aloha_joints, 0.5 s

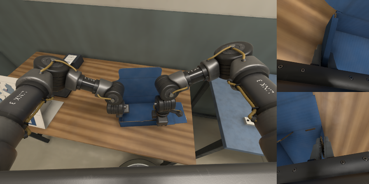R joints 83 15 -117 115 -66 -18 97, 386 -123 54, 1 0 -100, -100 -3 -1, 8. L joints 77 10 -117 104 -66 -41 6, 475 97 23, 38 2 -93, 4 -100 0, 9. Torso joints 788. Base. Head -2 53. Camera 123 -2 695, 60 -2 -80, -3 -100 0
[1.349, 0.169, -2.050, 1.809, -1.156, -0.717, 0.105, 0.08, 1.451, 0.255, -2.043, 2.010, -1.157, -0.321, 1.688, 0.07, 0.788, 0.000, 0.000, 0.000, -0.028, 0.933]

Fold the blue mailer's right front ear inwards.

[1.314, 0.167, -2.078, 1.785, -1.114, -0.787, 0.077, 0.08, 1.451, 0.257, -2.041, 1.999, -1.154, -0.306, 1.667, 0.00, 0.787, 0.000, 0.000, 0.000, -0.028, 0.933]
